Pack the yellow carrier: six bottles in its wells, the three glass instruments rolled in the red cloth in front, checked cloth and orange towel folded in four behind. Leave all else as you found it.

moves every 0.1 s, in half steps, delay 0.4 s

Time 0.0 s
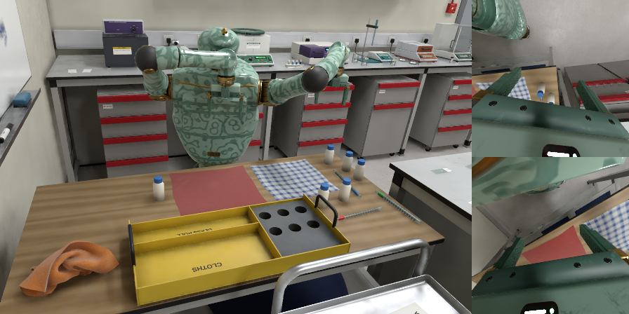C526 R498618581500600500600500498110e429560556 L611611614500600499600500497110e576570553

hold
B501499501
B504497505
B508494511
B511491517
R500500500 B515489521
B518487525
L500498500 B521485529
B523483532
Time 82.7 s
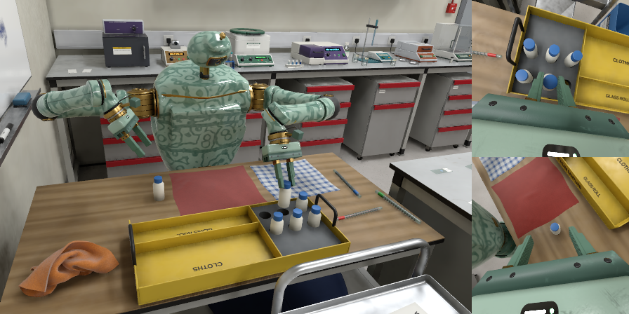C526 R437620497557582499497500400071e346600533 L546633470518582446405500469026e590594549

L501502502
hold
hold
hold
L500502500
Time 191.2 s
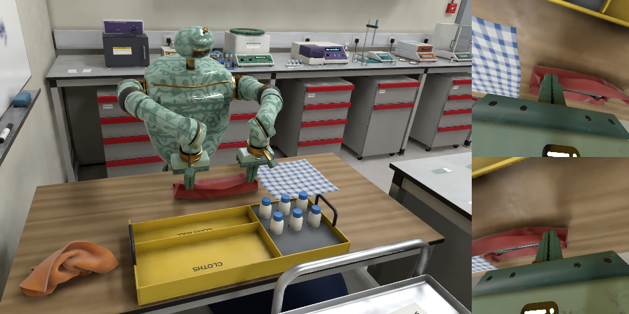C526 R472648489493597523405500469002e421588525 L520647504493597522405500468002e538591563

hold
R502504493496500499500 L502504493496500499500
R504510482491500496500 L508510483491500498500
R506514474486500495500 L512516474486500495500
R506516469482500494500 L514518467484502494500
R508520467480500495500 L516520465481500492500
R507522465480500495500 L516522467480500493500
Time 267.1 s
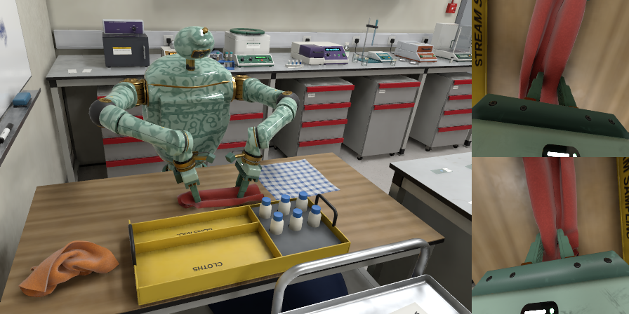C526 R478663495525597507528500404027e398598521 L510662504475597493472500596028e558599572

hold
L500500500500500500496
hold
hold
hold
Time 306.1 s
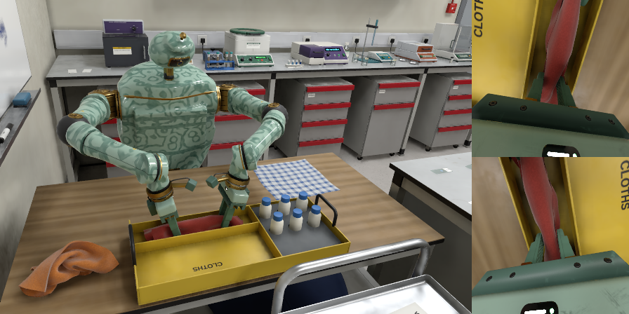C526 R467659447524597508532500405020e391597479 L498658457475596491468500595020e540598528

L499500502
R501500502500500500503 L499500502499500498504
hold
R499498502500500500504 L499500502500500500503
R499498502 L499500504
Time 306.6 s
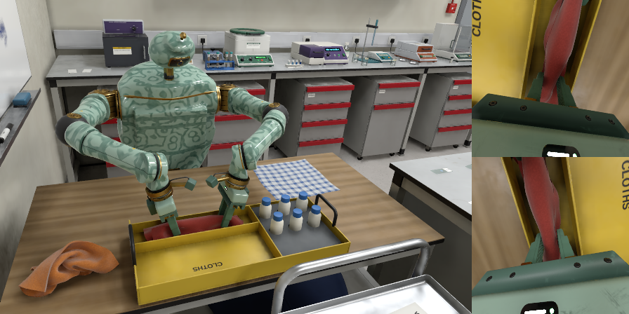C526 R467659447525597508532499405027e390597479 L497658458475596491468500595027e541598529

R499498504
hold
hold
hold
R498490501 L499490502
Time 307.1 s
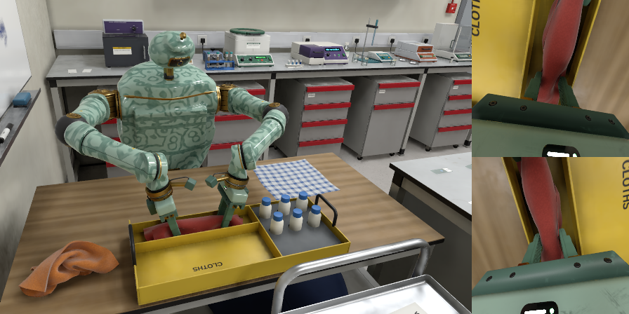C526 R467659447525597508532500405034e390597479 L497658458476597491468500595034e541598529

R498480501 L499480502
R500468500 L500468500
R501462502 L500462500
R501460502 L498462501
R499460502 L499462502
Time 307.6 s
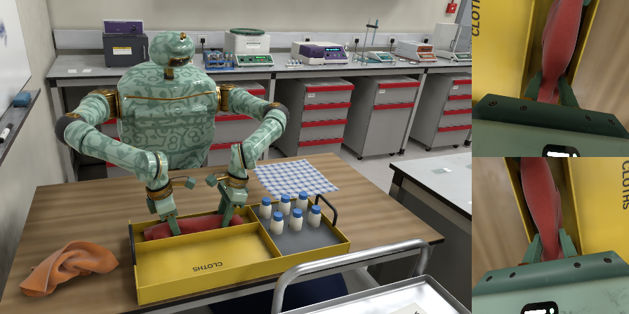C526 R467658448525597508532500405034e389596479 L497657458476597491468500595034e541598529

R499460502 L499460504
R495460505500498500507 L500460506500500500506
R492460508499500502500 L498462509
R490464511499500502507 L499464513501500498507
R487466514499500504500 L500464516
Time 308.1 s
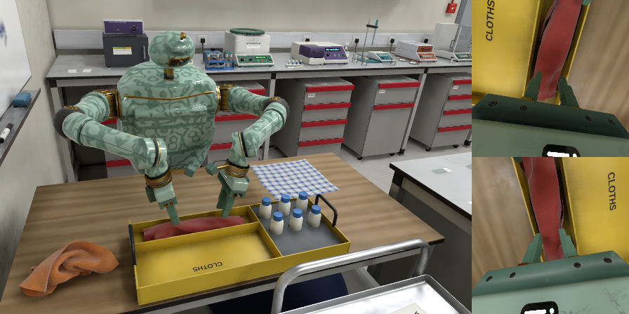C526 R467648448525597508532500405034e389591479 L497648458476597491468501595034e541593529

R486466516501500504506 L499466521501500498507
R486464516499500502500 L499468521501500498500
R486466516499500502504 L499468521501500496504
R485472514 L499472519
R488476511501500504500 L500476516501500498500
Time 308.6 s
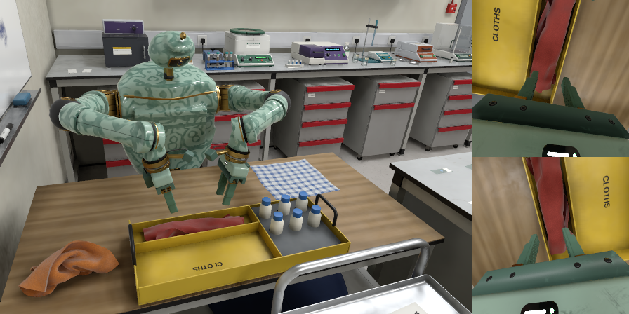C526 R464639450522597507532499405054e387585480 L497638461477597492468500595054e542587531

R492482508 L501482510
R496488507 L500488508502500499500
R497494505
R499496502500500500503 L499496502500500500503
hold
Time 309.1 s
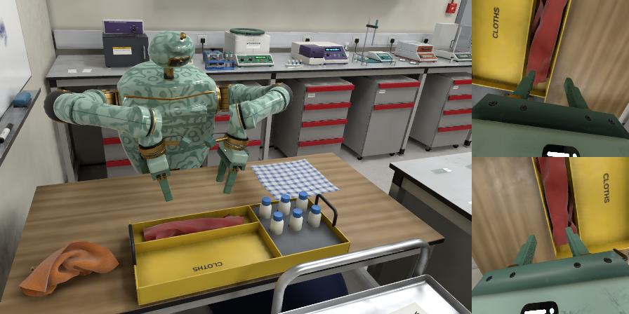C526 R461631453520598507532500405058e384580482 L497631466480598492468501595058e543582534

hold
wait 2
B499502500
B498506500
B496512500
B493520500
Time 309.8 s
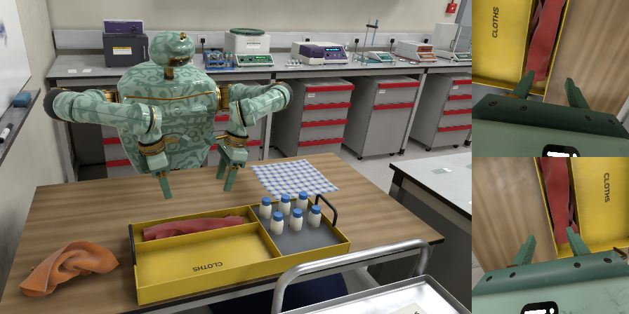C526 R460630454520598507532500405061e383579482 L497630466480598493468500595061e543581534

B490527500
B488533501
R501498502 B486538501
L501500502 B484543500
B482547500
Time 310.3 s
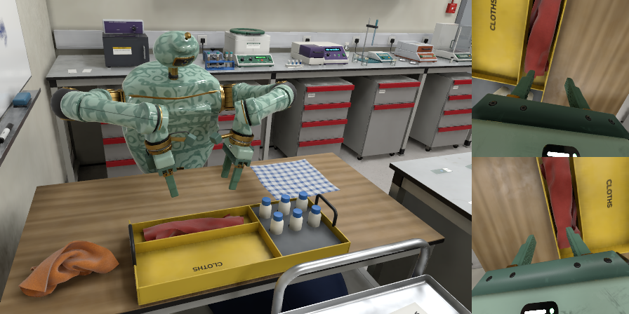C526 R465630458520598507532500405061e388579485 L502630470480598493468500595061e547581537

B481552501
B480555501
B479557501
B478559501
B478559501
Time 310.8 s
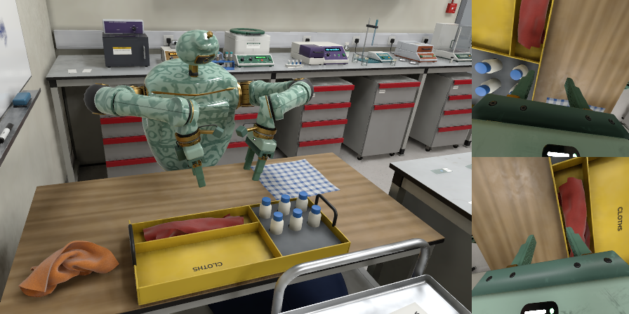C526 R484630473520598507532500405061e405579499 L521630486480598493467500595061e565581552

B478559501
B479558501
B479556500
B480553500
B481550501
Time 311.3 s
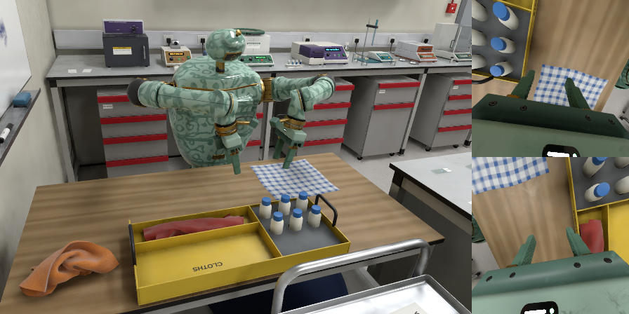C526 R510630494520598507532500405061e431579519 L547630507480598493467500594061e590581572

B483546501
B485541501
B487536500
B489530500
B491524500
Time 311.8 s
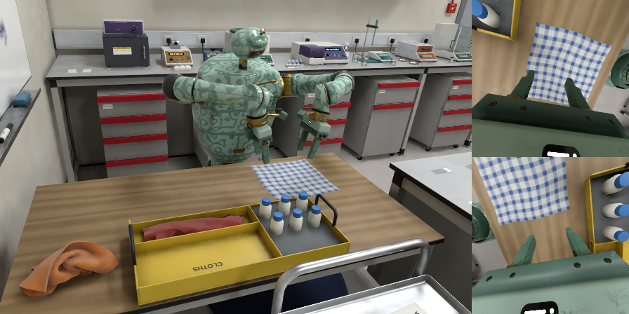C526 R534630513520598507533500405061e455579539 L571630526480598493467500594061e614581592

B494517501
B497510500
hold
hold
hold
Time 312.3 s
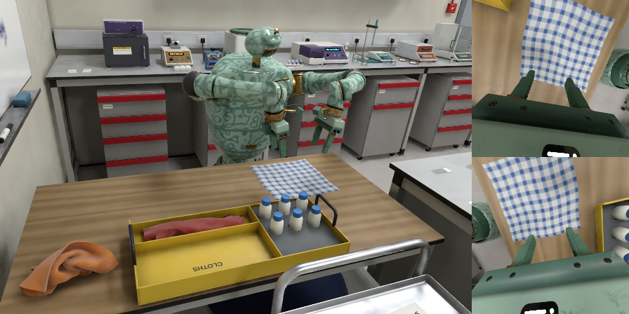C526 R548630524520598507533500406061e470579551 L585630537480598493467500594061e629581605

hold
R495512505499500502496 L502512508499500498496
R489526507 L503526512501500496500
R486540510499500504494 L505540517503500495494
R482548511498500507500 L506546521503500495500
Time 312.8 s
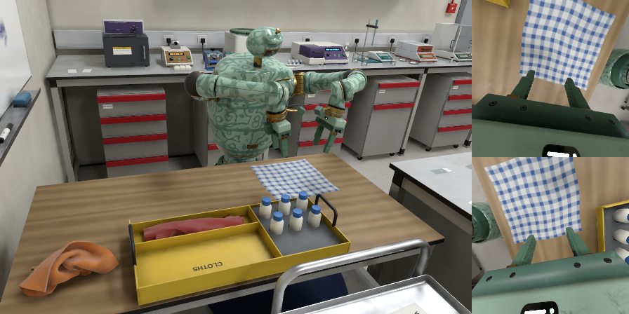C526 R549630525520598507533500405061e472579552 L586630538480598493467500594061e631581606

R481552513498500507495 L506552523502500493494
R481552513498500507500 L506550523502500493500
R481552513498500507494 L506550523502500493494
R483552513498500507500 L506550523502500493500
R484552510497500505496 L505552519503502495497
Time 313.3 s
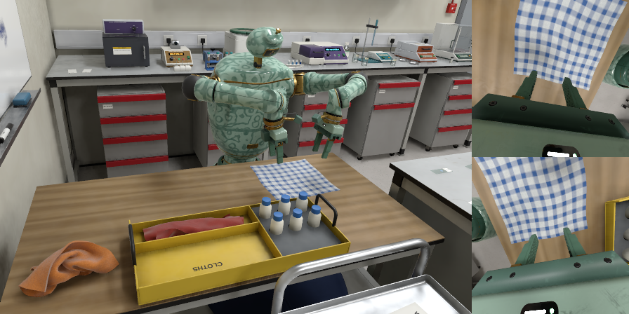C526 R546640527516599505533500406046e470582552 L587639542484598494467500594045e634584607

R486552508499500504500 L504552515503500495500
R491546504 L503546510
R497538503 L501538504
R499526502 L501526502
R501518502 L501518502
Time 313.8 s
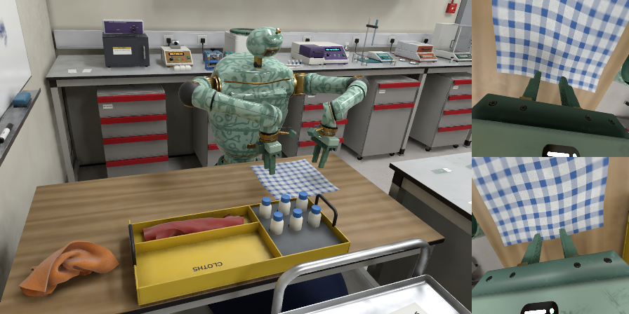C526 R541654530511599503533500406036e467588551 L589653547489599497467500595036e637589608

R500508500 L501508502
L500502500
hold
hold
R501500502
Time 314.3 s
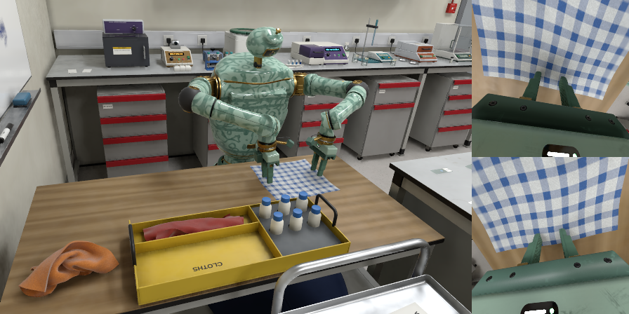C526 R541662530510599504533500406036e467592550 L589662548490599497467500594036e637594607

R501502502 L499500502
R501504502 L498504501
R501506502 L498506501
R501506502 L498506501
R501504502 L501506502
R501504502 L501506502
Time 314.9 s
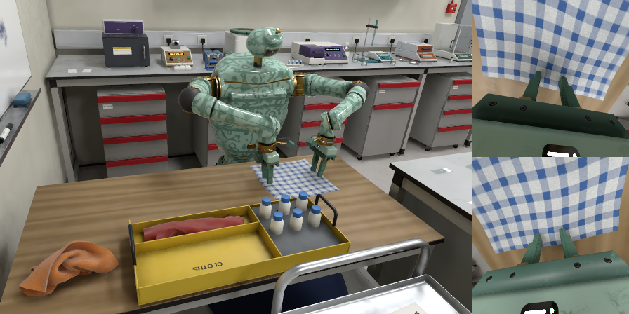C526 R541663530510599504533500406036e467593550 L589662548490599497467500594036e637594607

R500506500
R500508500500500500500
hold
R498506501 L499508502
hold
hold
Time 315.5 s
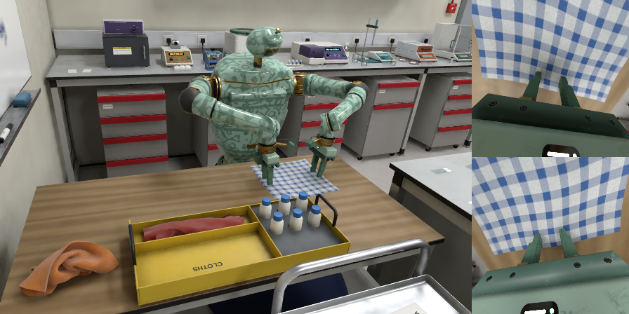C526 R541664530510599503533500406036e467593550 L589663547490599496467500594036e637595607

L501506502
R500506500500500500500 L501506502500500500500
hold
hold
R500506500500500500500
L499508502
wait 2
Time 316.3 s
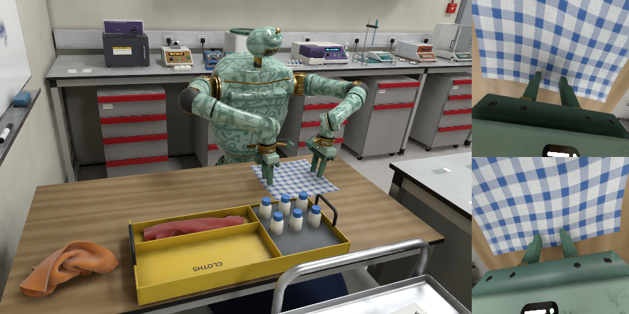C526 R541664530510599503533499405036e467593550 L589663547490599496467501594036e637595607

R500506500500500500494 L501506502500500500494
hold
L500506500
hold
R498506501500500500494 L500506500500500500494
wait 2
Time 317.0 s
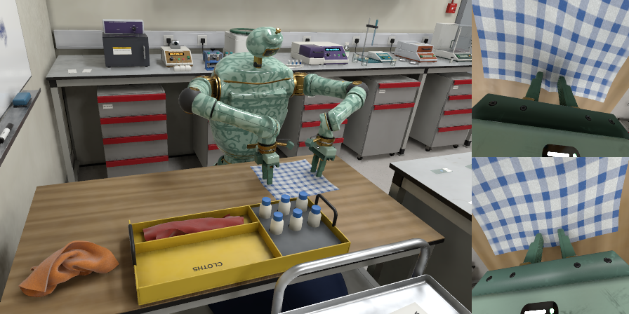C526 R541664530510599502532499405030e467593550 L589663548490599495467501594031e637595607

hold
R500506500500500500495 L500506500500500500494
hold
hold
hold
R500506500500498500495 L500506500500500500495
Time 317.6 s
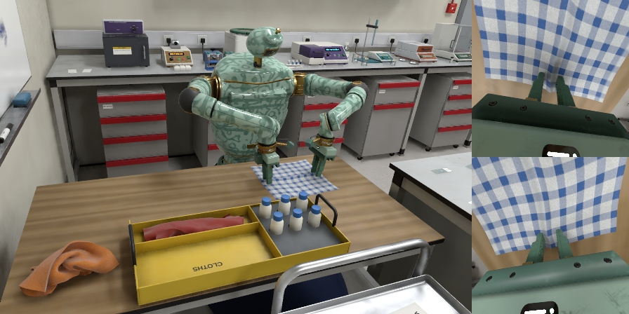C526 R541664530510599502532499405019e467593550 L589663547490599495467501594019e637595607

hold
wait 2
R498506501502500499495 L501508502502500499496
hold
L500506500
hold
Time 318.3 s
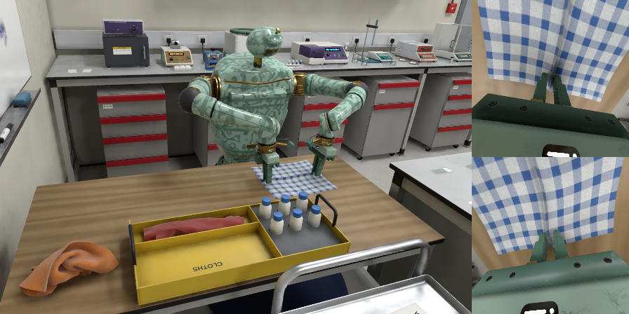C526 R541664530510599502533499406015e467593550 L589663547491599495467501594014e637595607

R500506500500500500497 L501506502501502502497
L501506502501502502497
R500506500500500500504 L501506502500500500500
hold
R500506500500500500497 L500508500500500500497
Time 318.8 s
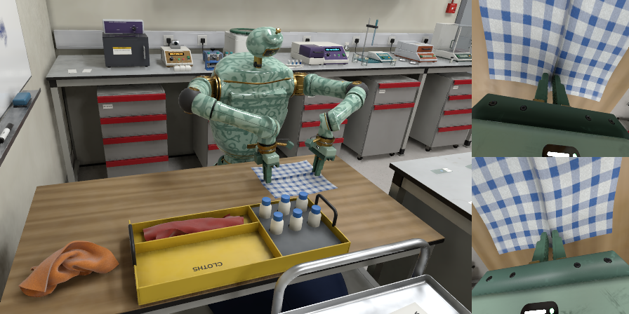C526 R541664530510599503533499406009e467594550 L589663547491599496467501594010e637595607

hold
L500506500
hold
hold
L501506502500500500504
